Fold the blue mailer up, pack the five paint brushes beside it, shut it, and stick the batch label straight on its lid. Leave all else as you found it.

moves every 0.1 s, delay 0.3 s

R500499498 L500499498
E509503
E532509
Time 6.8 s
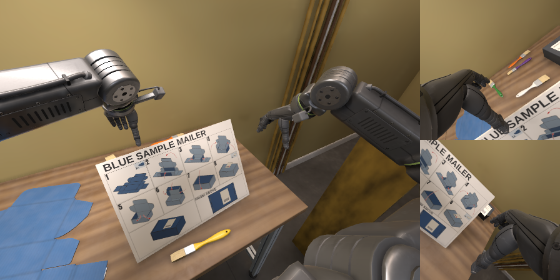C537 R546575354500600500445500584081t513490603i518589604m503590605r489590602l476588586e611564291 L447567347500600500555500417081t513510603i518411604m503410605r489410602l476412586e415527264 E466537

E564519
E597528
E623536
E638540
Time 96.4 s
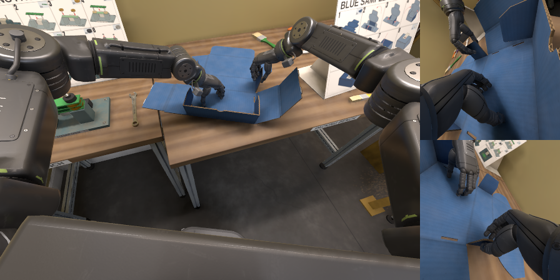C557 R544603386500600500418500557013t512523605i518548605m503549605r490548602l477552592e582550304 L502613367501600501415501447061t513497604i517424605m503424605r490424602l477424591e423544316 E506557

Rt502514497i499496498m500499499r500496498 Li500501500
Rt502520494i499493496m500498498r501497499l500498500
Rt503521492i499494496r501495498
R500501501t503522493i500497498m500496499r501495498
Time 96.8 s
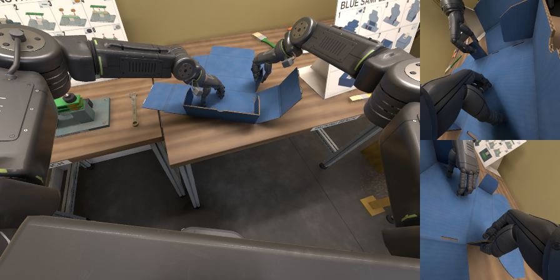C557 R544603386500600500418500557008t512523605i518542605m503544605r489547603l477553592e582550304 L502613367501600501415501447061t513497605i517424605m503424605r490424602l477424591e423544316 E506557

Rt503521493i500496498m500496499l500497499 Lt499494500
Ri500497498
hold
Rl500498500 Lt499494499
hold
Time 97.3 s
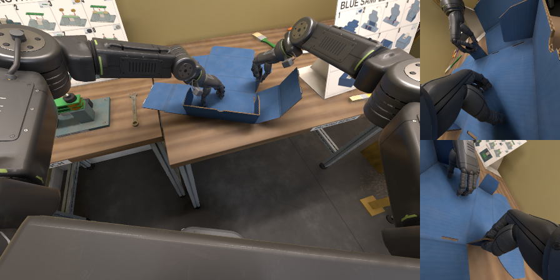C557 R544603386500600500418500557000t511526605i517535603m503542604r489548603l477552592e582550304 L501613367501600501415501447060t513497605i517425605m503424605r490424602l477424591e423544316 E506557

R498498493502499499500e510491496 Lm500501501e502506501
R496496483504496497500e522485489
R495496473507492496500m501496498l500497499e530481485 Lt498494500m500501501
R494498468508490495500t506519493i500496498e531485482
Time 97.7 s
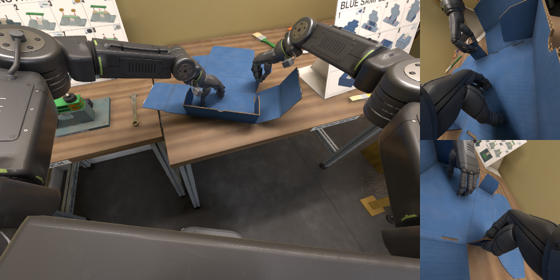C557 R544603386500600500418500557000t511526604i517536603m503542604r489548603l477552592e582550304 L502613367501600501415502447060t513497604i517425605m504424605r490424602l477424591e423544316 E506557

R493504467509487495500t508518493i500494497m501495497e528491482
R493509468510485495500e524495484 Lt499493501i500499500
R493516471510483496500t509516494i498491496
R494522473509482496500t510516494
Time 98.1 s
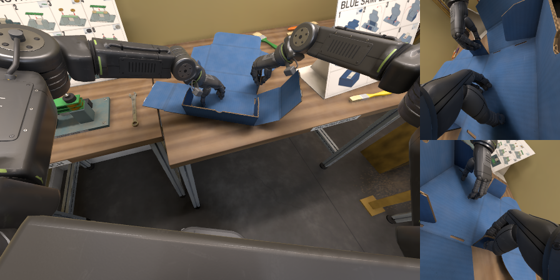C557 R543602376506599511412500547000t508530603i518538604m504542604r489546603l477550591e593543298 L502613367501600501415501448060t511498604i518425605m505425605r490424602l477424591e423544316 E506557

R496525479506486497500i496489494r500499500 Lt500492501m498499502
R498525487m500497499r500499500 Lt501492501m497499502
R499519494
Lm497499502
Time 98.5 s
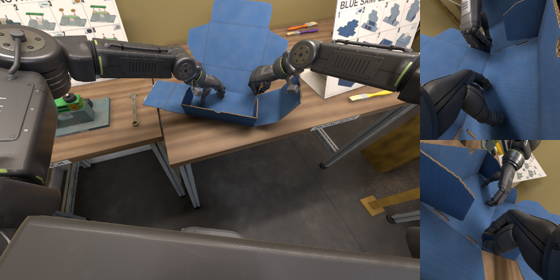C557 R541607368507597525404500529000t512529604i519539604m504541603r490543601l477550591e599544294 L502613367500600501415501448060t511498604i518424605m505425605r490424602l477424591e423544317 E506557

R500508500499499500500i500489495m500498499r500499500 Lt502493500m496499501
R500505501 Lt503493500
hold
hold
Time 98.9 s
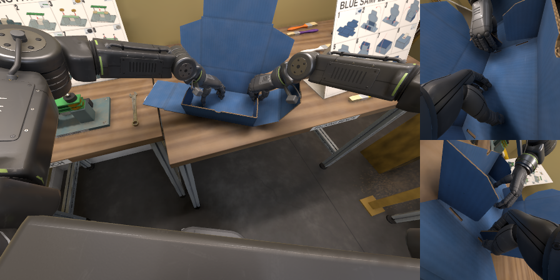C557 R541611366507596525404500527000t513530604i516540604m504541603r490542602l477550591e600547294 L502613367501600501415501448060t511497605i518424605m505425605r490424602l477424591e423544317 E506557

R500504501500500500500t504516494i498488493r500499499 L496492499501502501500t504497501i500496500m497494502r500496500l499495498
L494473497503505502500t504499501i500494500m497492502r500495500
L489452492510514504500t502503501i500496500m497493501
L484440484516522506500t499506500m501499499l500497499e473471485
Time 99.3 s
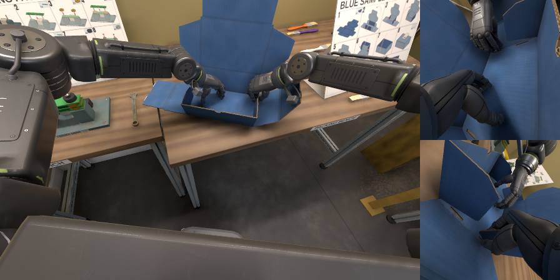C557 R541611366507597525403500526000t514530604i518540604m504541603r490542602l477550591e600547293 L501613367500600501414500449059t512495605i518423605m503423605r490423602l477423591e423544317 E506557

R500501498 L478444481520528507500t498505500e468474481
L474456482522530507500t499504499m502502499l500498499
Rt503516494 L471474487524530505500t499502499m502501499
L470489490526530502500
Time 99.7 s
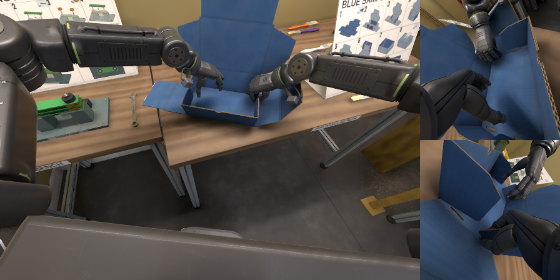C558 R541612365507597525403500526000t514530604i517540604m504541603r490542601l477550591e600546292 L497598363497599514407502464068t514499605i518419605m501418606r490419602l477420590e417537312 E506557

L470499492526529500500
L472507495525527500500
L479517501519521500500
L487527508512513500500t500496500i500503500m500503500r500502500l500503501
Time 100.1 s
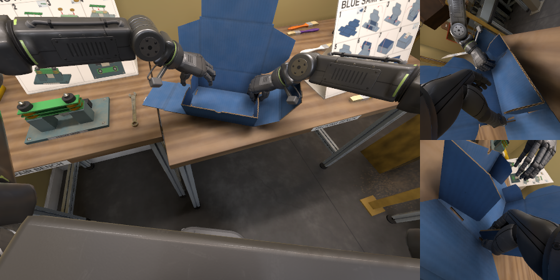C558 R541612366507597525403500526000t513530604i517540604m504541603r490542601l477550591e600546292 L487589360504589546400503504070t513502604i518419605m503419605r490419602l477420590e401537303 E506557

Rt502515495i499487494 L496534513t500491500i500508500m500509500r500508500l500505502
L501536516t500487500i500512500m500512500r500511500l500507501e510519510
L504531516t500487500i500511500m500512500r500511500l500510500e513514512
L504523515t500494500i500507500r500508500l500507500
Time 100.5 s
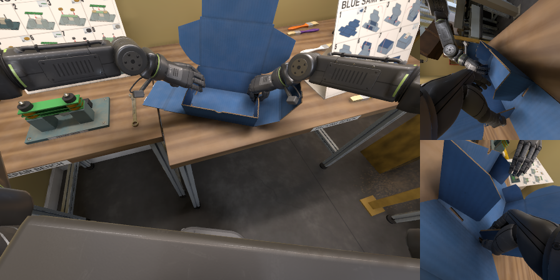C558 R541612366507597525404500526000t513530604i517540604m504541603r490542601l477550591e600546292 L482596362515579559403500524063t513498604i518423605m504422605r490421602l477424591e396546300 E506557

Rt502516494m500499500 L504515514501500500500t500491500i500504500m500502500r500506500l500504500
L504511513t500501500m500501500r500502500l500501500
L503508513t500496500i500505500m500505500r500505500l500504500
L503508512t500497500i500505500m500505500r500505500
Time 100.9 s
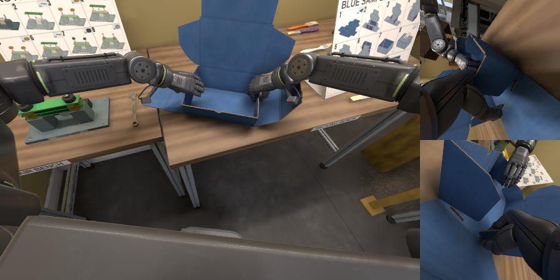C558 R541612366507597525404500526000t513529604i517539604m504541603r490541601l477550591e600546292 L483605368515579559403500524041t513487604i518433605m504434605r490433602l477433592e400550303 E506557

L503506511i500505500m500505500r500505500l500504500
L503505509t500496500i500506500m500505500r500506500l500504500
L501504506t500502500i500506500m500505500r500506500l500504500
Li500506500m500505500r500506500l500504500
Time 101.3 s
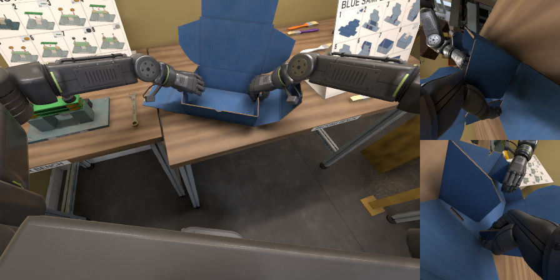C558 R541612366507597525404500526000t513529604i517539604m503541604r490541601l477550591e600546292 L484608373515579560403500524032t513483604i518439605m504438605r490438602l477437592e403553305 E506557

L500501500i500506500m500505500r500506500l500505500
Li500506500m500505500r500506500l500505500
Ri499487493 Li500506500m500505500r500506500l500505500
Li500506500m500505500r500506500l500505500
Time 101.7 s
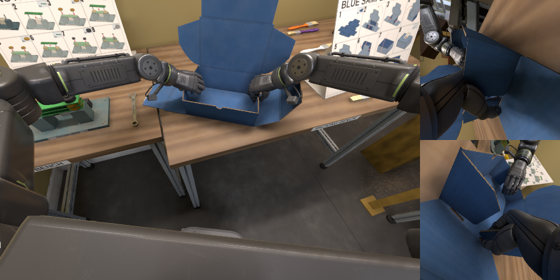C558 R541612366507597525404500526000t513529604i517539604m503541604r490541601l477550591e600546292 L484609375515579560403500524027t513484604i518446606m504444605r490446603l477442592e404554306 E506557

Li500506500m500505500r500506500l500505500
Li500506500m500505500r500506499l500505500
Li500506499m500505500r500505499l500505500
Li500504499m500505500l500505500
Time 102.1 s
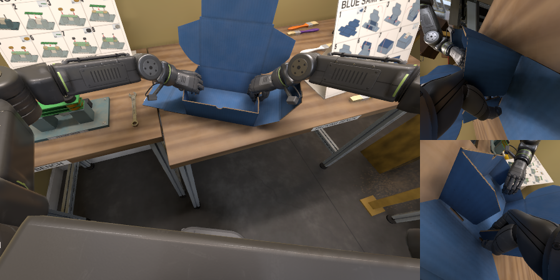C558 R541612366507597525404500526000t512529604i517539604m503541604r490541601l477550591e600546292 L484609375515579560403500524021t513485604i518452606m504450605r490452603l477448592e404554306 E506557

L500503499m500505500l500505500
L500506499t501488499i500504499m500501499r500504500l500507500
Rt501515495 L500508498t502475494i499510496m500503497l500505500
L500510498t503465487i498516492m500505496
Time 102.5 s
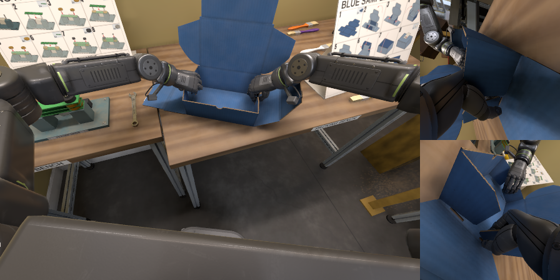C558 R541612366507597525404500526000t512529604i516539604m503541604r490541601l477550591e600546292 L484609375515579560403500524015t513485604i518458605m504456605r490458602l477454592e404554306 E506557

Lt503470485i498515491m500506496r501504498
Lt504471485i497517490m501507497r501505497l500501500
Lt504472486l501502499
L499508498
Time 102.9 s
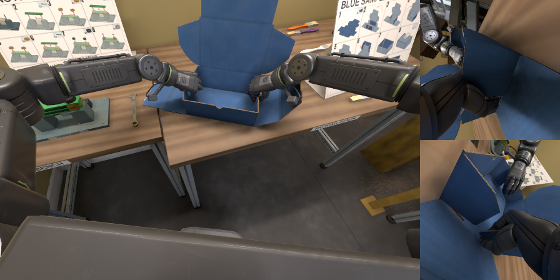C558 R541612366507597525404500526000t512529604i516539604m503541604r490542601l477550591e600547292 L484610375514580558403500524000t513471602i518462604m503460602r489460602l476459592e405555307 E506557

Lr501504498l501502499
Ri499486493 Li497517490
Rt501511497i500490495
R499500500t500503499i500497499m500499500
